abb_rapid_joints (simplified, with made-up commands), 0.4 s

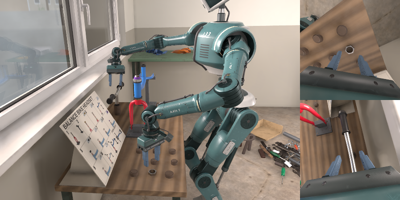R joints 77 49 -86 61 -68 71 -71, 578 -314 209, 10 45 -89, 97 -23 -1, 56. L joints 51 59 -75 87 72 -70 -28, 444 367 67, 0 -2 -100, 82 57 -1, 51. Torso joints 396. Base. Camera 562 1264 662, -12 -93 -34, -99 14 -2
T_ROB_R: MoveAbsJ [77.0,48.9,-86.0,60.8,-68.4,70.8,-71.0], v10, fine, tool0;
T_ROB_R: g_MoveTo 56.0;
T_ROB_L: MoveAbsJ [50.6,59.2,-74.8,86.6,72.0,-69.5,-27.7], v10, fine, tool0;
T_ROB_L: g_MoveTo 51.3;
Set_torso [396.1];
Set_base [0.0,0.0,0.0];

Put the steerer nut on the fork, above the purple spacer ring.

T_ROB_L: MoveAbsJ [48.5,57.3,-75.5,83.7,70.6,-66.6,-28.4], v80, fine, tool0;
